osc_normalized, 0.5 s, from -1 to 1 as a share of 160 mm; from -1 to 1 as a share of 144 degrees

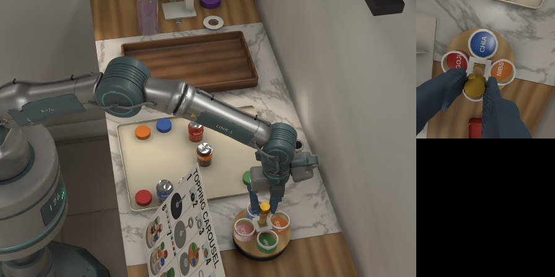R 762 25 145, 1 0 -100, 93 36 1, 28. Base. Camera 806 -996 1589, -13 63 -76, 97 23 3

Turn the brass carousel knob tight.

[-0.020, -0.092, 0.000, -0.001, -0.004, -0.440, 1.00, 0.000, 0.000, 0.000]
